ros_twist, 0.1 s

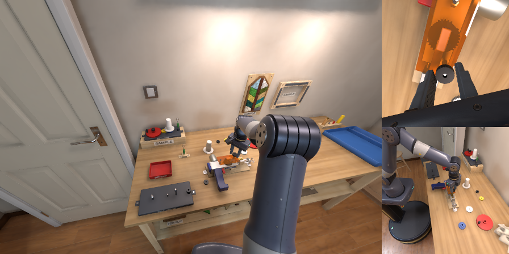R 568 -16 932, 1 1 -100, 58 81 1, 31. Base. Camera 28 166 1501, 80 12 -59, 14 -99 0

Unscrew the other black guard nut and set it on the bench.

twist: {linear: {x: -0.007, y: -0.005, z: 0.003}, angular: {x: -0.04, y: 0.08, z: -2.21}}
gripper: {position: 0.031}
cmd_vel: {linear: {x: 0.000, y: 0.000}, angular: {z: 0.00}}
